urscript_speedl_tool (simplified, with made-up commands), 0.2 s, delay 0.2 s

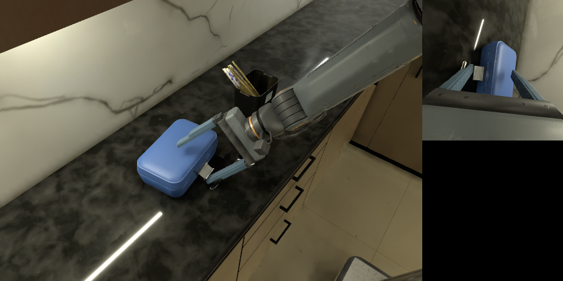R -32 610 518, -77 63 -1, -59 -72 36, 112. Camera 1531, 0 72 69, 100 -1 0

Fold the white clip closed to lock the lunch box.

speedl(in_tool([0.017, 0.015, -0.041, 0.00, 0.00, 0.00]), a=5)
rq_move(31)
